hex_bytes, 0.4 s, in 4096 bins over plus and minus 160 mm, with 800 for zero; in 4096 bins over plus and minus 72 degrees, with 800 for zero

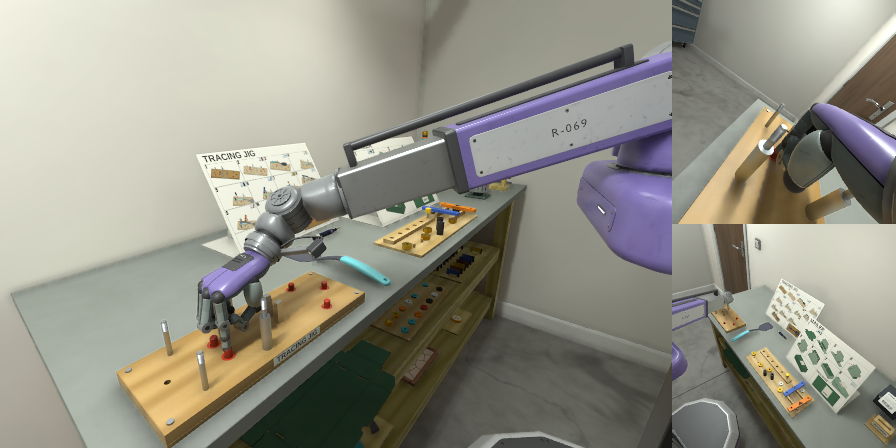R -162 317 393, -11 96 -27, -62 -28 -73, 0, tips 22 45 80, 17 51 120, 6 37 87, -8 32 78, -19 32 71. Base. Camera 358, 0 32 95, 100 1 0

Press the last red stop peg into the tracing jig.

813875692800800800FFF8008008008037ED7FC800800800800800800800800800800800800
